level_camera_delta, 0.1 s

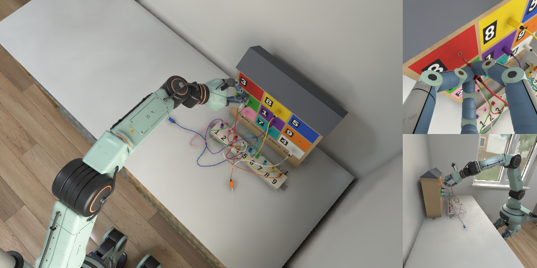R 141 992 538, 83 50 24, -10 56 -82, 0, tips 0 -2 143, 11 4 145, -10 4 145. Base. Camera 1284, 1 92 38, 100 -1 0

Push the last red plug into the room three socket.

R503499501505496496509t500512492i477490484m524489483 B500500500
